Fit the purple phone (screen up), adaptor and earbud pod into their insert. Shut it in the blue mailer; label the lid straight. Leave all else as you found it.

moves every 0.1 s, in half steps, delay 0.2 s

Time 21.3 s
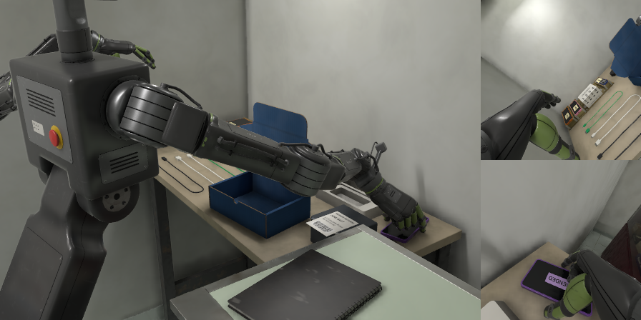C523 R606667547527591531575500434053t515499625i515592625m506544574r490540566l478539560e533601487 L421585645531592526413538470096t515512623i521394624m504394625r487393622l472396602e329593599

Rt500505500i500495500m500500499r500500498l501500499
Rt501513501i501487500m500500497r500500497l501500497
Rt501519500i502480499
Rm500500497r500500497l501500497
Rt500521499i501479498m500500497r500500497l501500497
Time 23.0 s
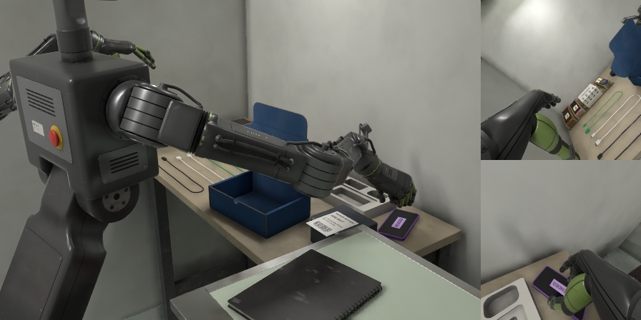C523 R601653553517591538593498464034t515514625i515581626m506543573r490540566l479539560e537596475 L421585645531592526413538470096t515512623i521394624m504394625r487393622l472396602e329593599

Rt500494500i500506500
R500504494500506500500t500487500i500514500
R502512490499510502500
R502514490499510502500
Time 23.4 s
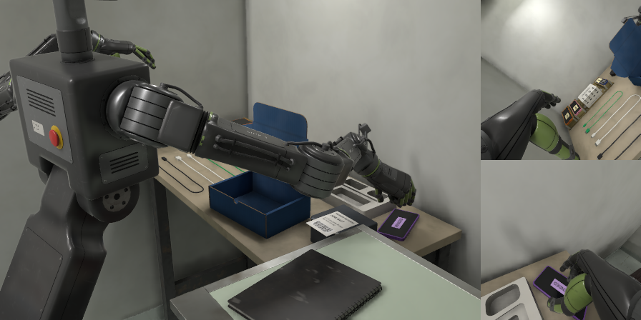C523 R601653554517591539594497465040t515509625i515585626m506544574r490540566l478539560e537596475 L421585645531592526413538470096t515512623i521394624m504394625r487393622l472396602e329593599

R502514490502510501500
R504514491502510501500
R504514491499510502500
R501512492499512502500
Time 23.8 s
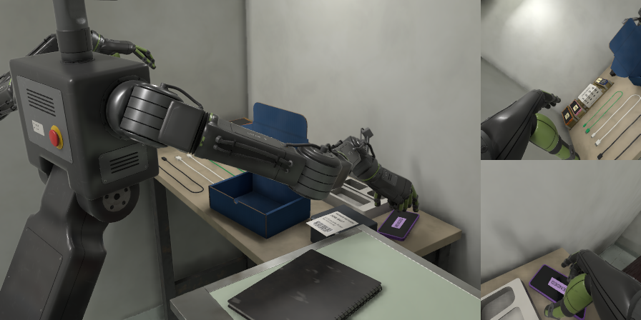C523 R602657552519591537591498458056t515499625i515595626m506544574r490540566l478539560e536598476 L421585645531592526413538470096t515512623i521394624m504394625r487393622l472396602e329593599

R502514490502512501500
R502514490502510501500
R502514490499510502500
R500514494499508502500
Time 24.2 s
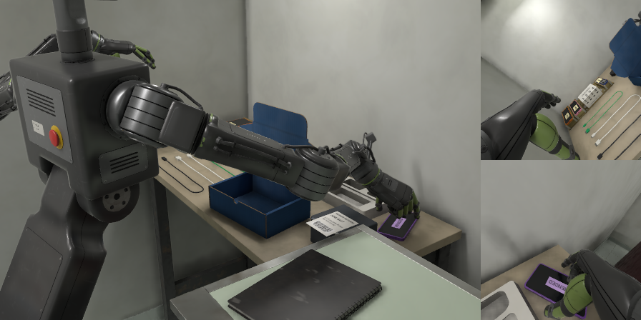C523 R603660550521591536587500450056t515499625i515595626m506544574r490540566l478539560e535599479 L421585645531592526413538470096t515512623i521394624m504394625r487393622l472396602e329593599

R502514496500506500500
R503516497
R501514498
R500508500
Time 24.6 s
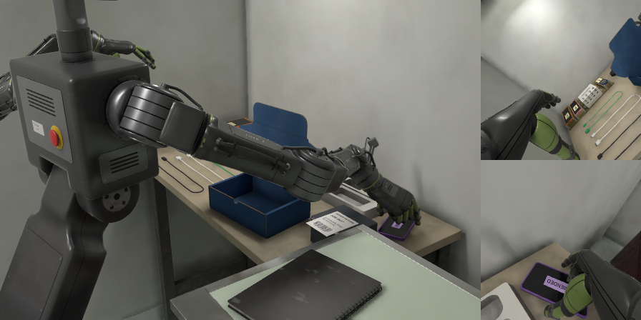C523 R603664549523591535584500445056t515499625i515595626m506544574r490540566l478539560e534601481 L421585645531592526413538470096t515512623i521394624m504394625r487393622l472396602e329593599

hold
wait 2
R499500497
R499502497
R499506497
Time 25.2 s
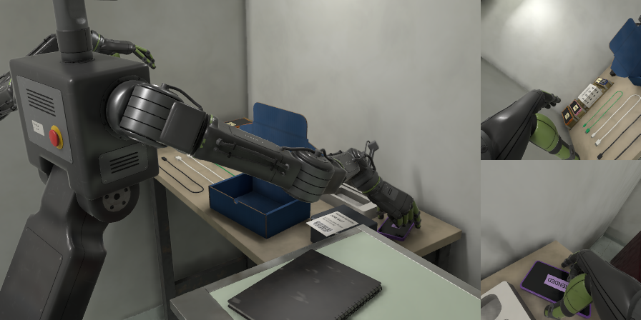C523 R603665550523591535584500445056t515499625i515595626m506544574r490540566l478539560e533602482 L421585645531592526413538470096t515512623i521394624m504394625r487393622l472396602e329593599

R499506497
R499506497
R499508497
R499498497
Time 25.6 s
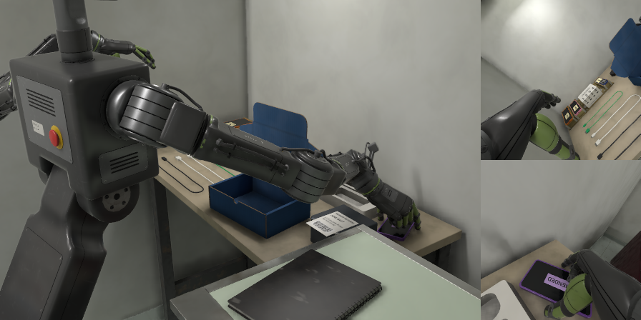C523 R603667550523591535584500445056t515499625i515595626m506544574r490540566l478539560e533602483 L421585645531592526413538470096t515512623i521394624m504394625r487393622l472396602e329593599

hold
hold
R500498500
hold
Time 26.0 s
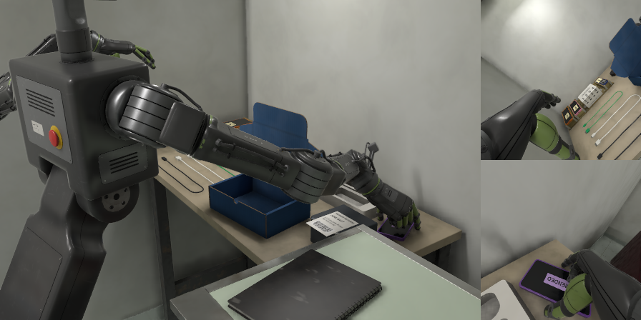C523 R603667549522591535584500446056t515498625i515595626m506544574r490540566l478539560e533602482 L421585645531592526413538470096t515512623i521394624m504394625r487393622l472396602e329593599

hold
Rt500506500i500495500
Rt500511500i500490500
Rt500511500i500490500
Rt499510500i500491500
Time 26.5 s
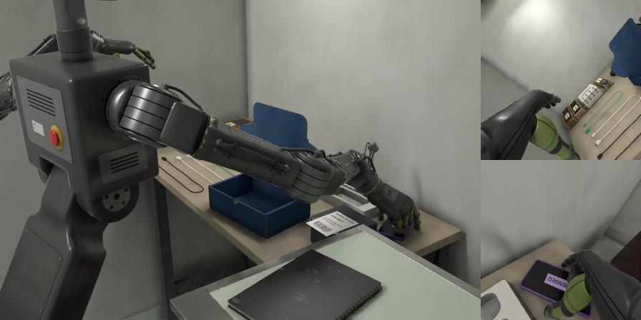C523 R603667550523591535584500446055t515499625i515594626m506544574r490540566l478539560e533602483 L421585645531592526413538470096t515512623i521394624m504394625r487393622l472396602e329593599

Rt499504500i500498500l501500499
Rt500513500i501488500m500500497r500500497l501500497
Rt501523499i502479499
Rt501524498i502477498m500500497r500500497
R499498497t501526497i502476497m500500497r500500497l501500497
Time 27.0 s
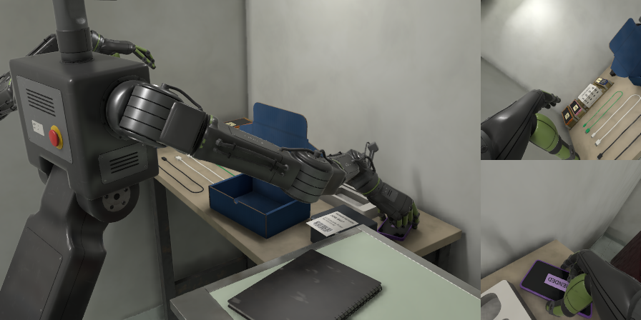C523 R603666550522591535584500446045t516506625i515588626m506544573r490540565l479539559e533602483 L421585645531592526413538470096t515512623i521394624m504394625r487393622l472396602e329593599

Rm501500497r500500497
R501498498m501500497
Rt500525497m500500497r500500497l500500498
hold
Rm500500497r500501497l500500498
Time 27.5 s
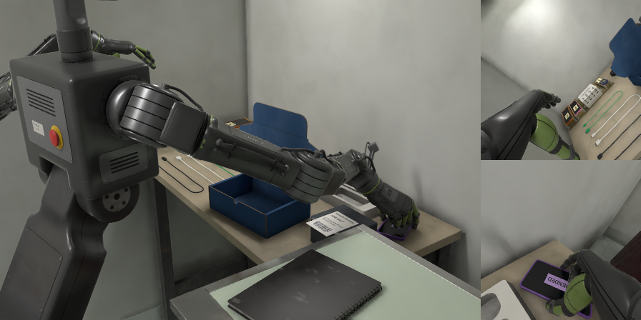C523 R603667550522591535584500445044t516507625i515587625m507544568r490540560l479539555e533602483 L421585645531592526413538470096t515512623i521394624m504394625r487393622l472396602e329593599

hold
hold
R499480497500494500500m500501498r499501499l500501499
R499460497500486500500
R496438500501478498500t501526496i502474496r499501499
